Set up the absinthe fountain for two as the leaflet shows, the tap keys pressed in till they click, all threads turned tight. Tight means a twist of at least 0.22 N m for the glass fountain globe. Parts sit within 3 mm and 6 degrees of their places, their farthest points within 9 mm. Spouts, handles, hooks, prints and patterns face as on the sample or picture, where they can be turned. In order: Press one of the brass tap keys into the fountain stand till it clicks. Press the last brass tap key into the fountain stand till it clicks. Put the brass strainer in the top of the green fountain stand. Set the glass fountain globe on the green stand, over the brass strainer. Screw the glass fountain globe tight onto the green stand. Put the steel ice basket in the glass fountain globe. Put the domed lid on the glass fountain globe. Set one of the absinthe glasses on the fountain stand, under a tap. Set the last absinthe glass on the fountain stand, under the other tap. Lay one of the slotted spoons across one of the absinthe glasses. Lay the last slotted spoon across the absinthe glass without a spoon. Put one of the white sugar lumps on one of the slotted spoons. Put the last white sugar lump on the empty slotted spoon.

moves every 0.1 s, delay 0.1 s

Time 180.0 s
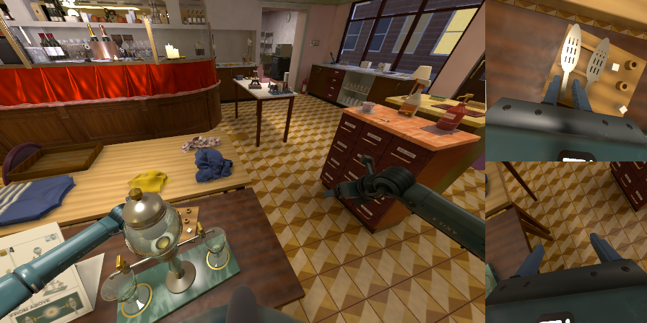C537 R591612355496581558600500508089e627575256 L406661347488591540596501527025e390590256 E500536

L499514502
L499511500501500500500
L500509500
L500505500
hold
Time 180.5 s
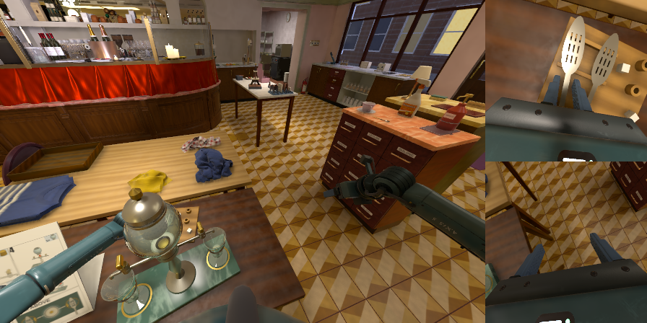C537 R591612355496581558600500508089e627575256 L406666347488591540596500527025e392592257 E500536

hold
L500500500500500500476
hold
hold
hold
hold
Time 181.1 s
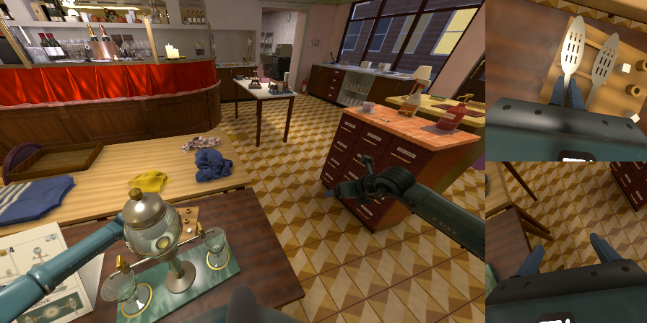C537 R591612355496581558600500508089e627575256 L406666347488591540596501527009e392592257 E500536

hold
L500496500
L500491500
L500482500
L499473499
L499464495
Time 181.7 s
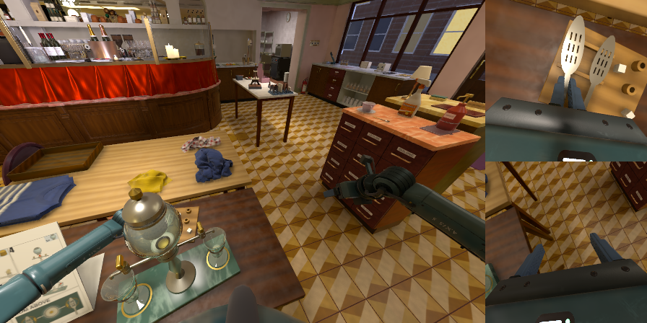C537 R591612355496581558600500508089e627575256 L406658347488591541596501527009e390589256 E500536

L497457490
L497453487
L497450486
L497448485
L497447484
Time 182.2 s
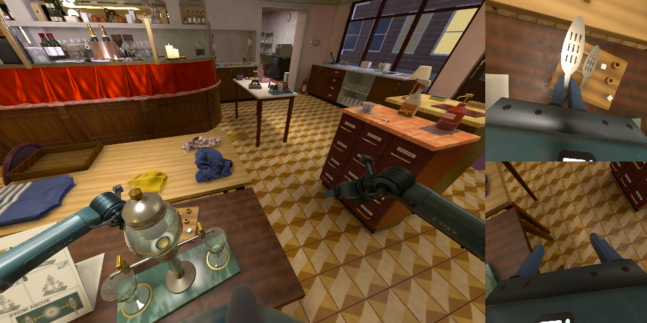C537 R591612355496581558600500508089e627575256 L405632340488590541596501527009e379577250 E500536

L499449482
L501450480
L502453480
L504458481
L504468485
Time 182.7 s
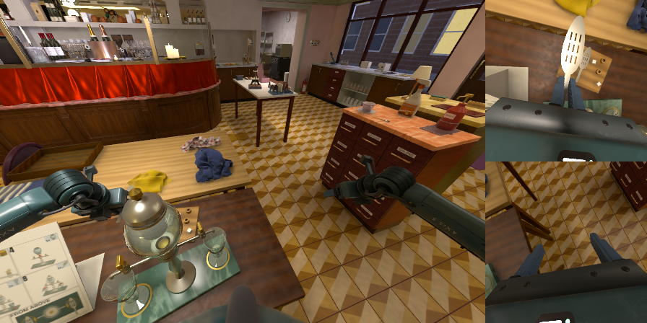C537 R591612355496581558600500508089e627575256 L405608331488590541596501526009e372562245 E500536

L503479490
L501489495
hold
L500499500
hold
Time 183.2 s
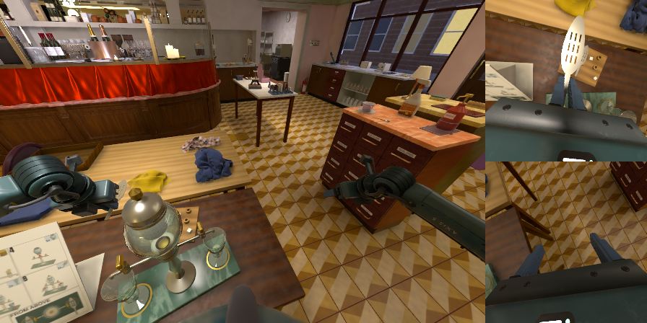C537 R591612355496581558600500508089e627575256 L406600327488591541596501526009e371558243 E500536

hold
B499498503
B496495512
B492489525
B488483539
B485478551
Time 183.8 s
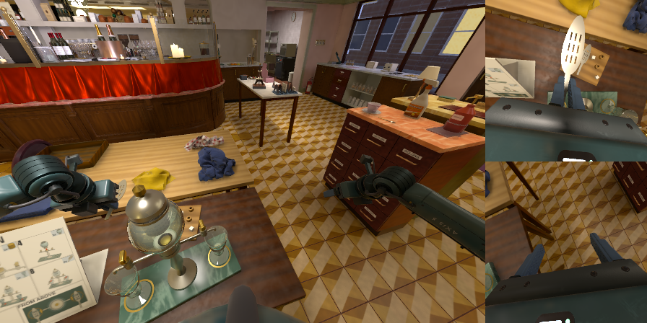C537 R591612355496581558600499508089e627575256 L406600327488591540596501526009e371558243 E500536

B482474560
B480471568
B479468573
B479467575
B478467576
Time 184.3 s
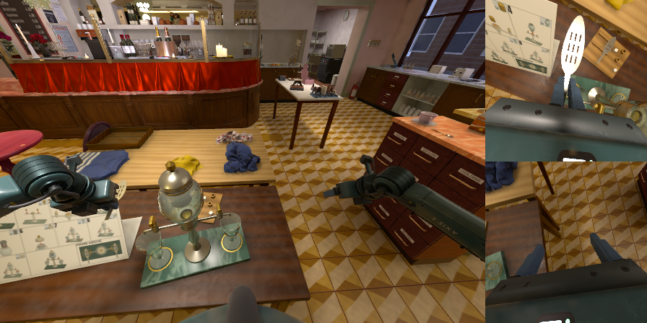C537 R591612355496581558600499508089e627575256 L406600327488591541596501526009e371558243 E500536

B479468574
B481471567
B483474560
B485478551
B488483539
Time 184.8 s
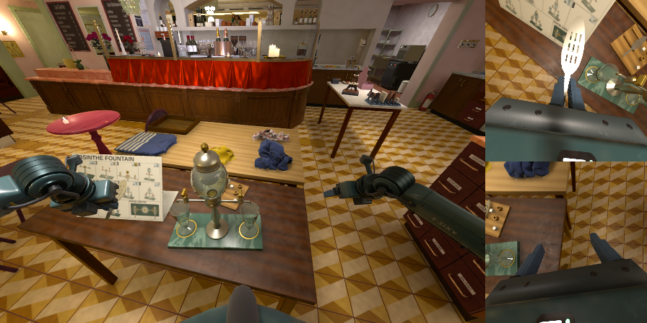C537 R591612355496581558600500508089e627575258 L406600327488591541596501526009e371558240 E500536

B492489527
B496495514
hold
hold
hold
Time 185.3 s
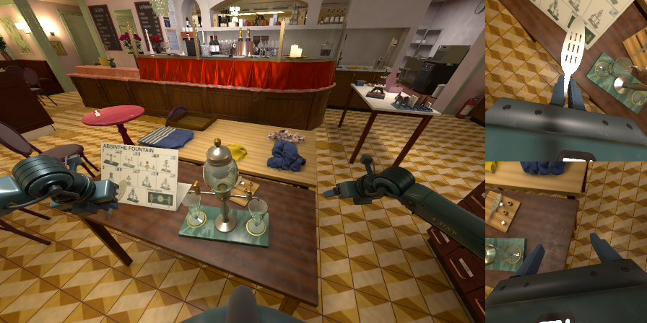C537 R591612355496581558600499508089e627575256 L406600327488591541596501526009e371558243 E500536

hold
L501500500
L505503499500501500500
L510508499500502500500
L520515498500504500500
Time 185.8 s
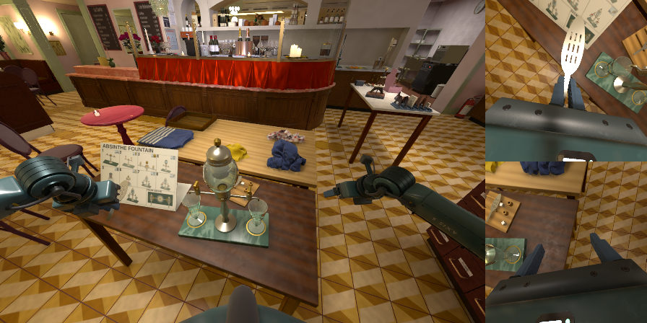C537 R591612355496581558600500508089e627575256 L409603327489591541597501524009e371559244 E500536

L529521497500506500500
L538526496500509500500
L543529496500512500500
L545530497500514500500
L546529499500516500500
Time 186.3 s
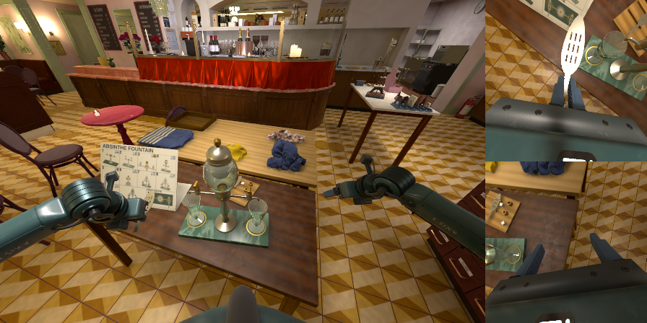C537 R591612355496581558600499508089e627575256 L431617325498591542600501504009e378574250 E500536

L543526501500515500500
L536521502500513500500
L525514502500509499500
L516509501500505499500
L507504501501502500500
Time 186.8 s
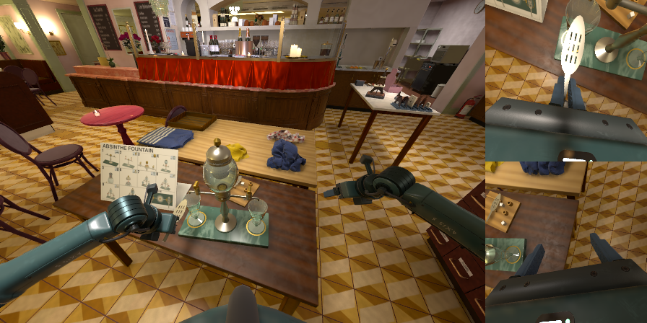C537 R591612355496581558600499508089e627575256 L445626326505591541599500487009e385584255 E500536

hold
hold
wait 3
L499500500
hold
hold
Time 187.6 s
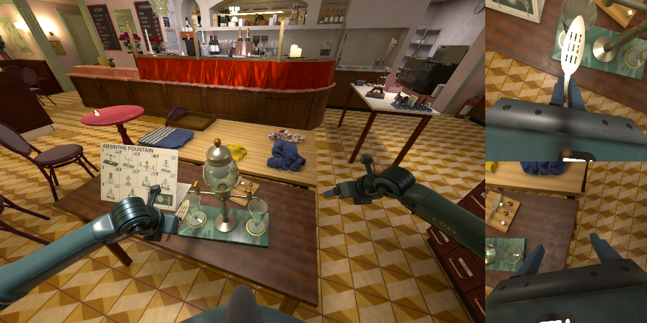C537 R591612355496581558600500508089e627575256 L445626326505591542599500486009e386584255 E500536

hold
L501501505
L502502511
L503504518499500500500
L503504524
L503504525
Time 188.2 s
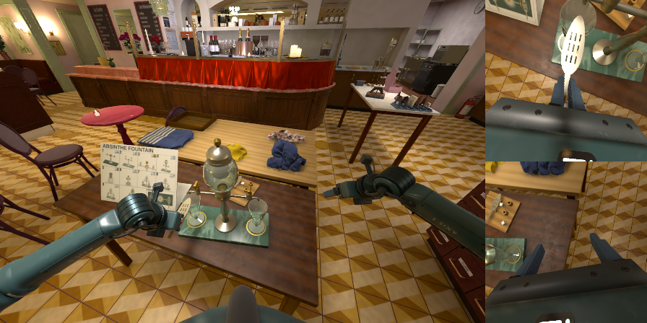C537 R591612355496581558600500508089e627575256 L446628332505591541599500486009e389587260 E500536

L503504524
L503503520
L503501517
L502501513
L501503508
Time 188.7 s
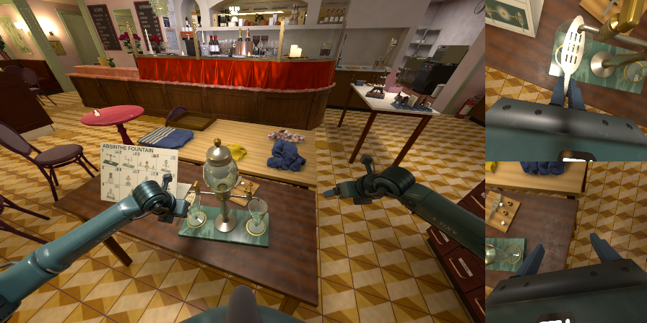C537 R591612355496581558600499508089e627575256 L448629343505591541599500486009e395589267 E500536

L500504504
L500504501500500500513
hold
L500501500
hold
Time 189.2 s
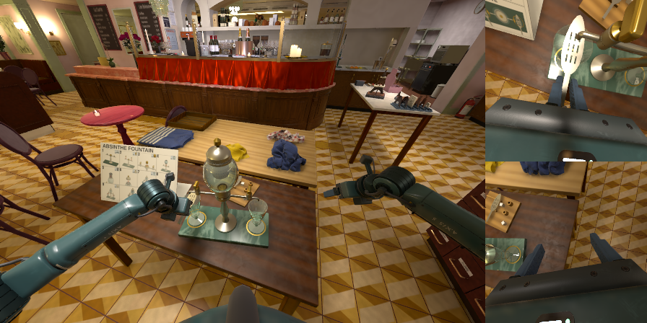C537 R591612355496581558600500508089e627575256 L448631345505591541599500486022e395589267 E500536

L500500499
L500497497
L499493495
L499487492
L499484490
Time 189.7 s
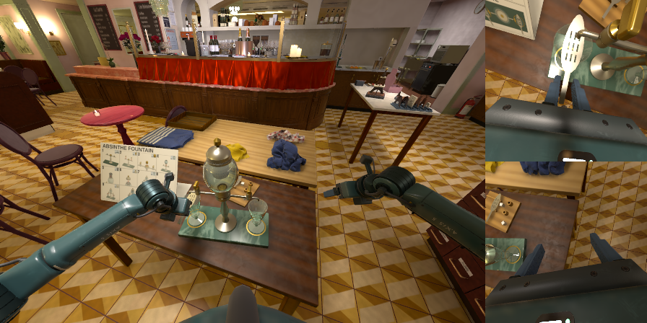C537 R591612355496581558600500508089e627575256 L448629343505591541599500486022e394588266 E500536

L498486491
L499491494
L500495497
hold
hold
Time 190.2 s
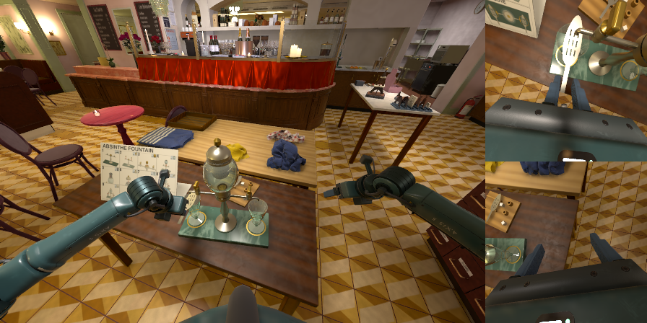C537 R591612355496581558600500508089e627575256 L447624340505591541599500486022e392586266 E500536

hold
L495499501500499500503
L488497501499497499500
L478495501498493499500
L469494501498490500500
L460493502497487500500
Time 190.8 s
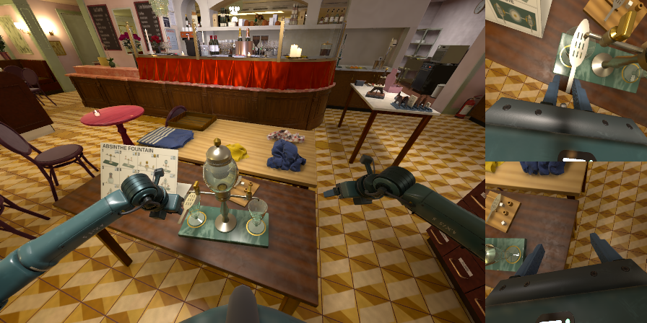C537 R591612355496581558600500508089e627575256 L440622340503592540600499494025e389584263 E500536

L453494503496484500500
L449495501496484499500
L449496498496485499500
L450496493497487500500
L451497488497488500500
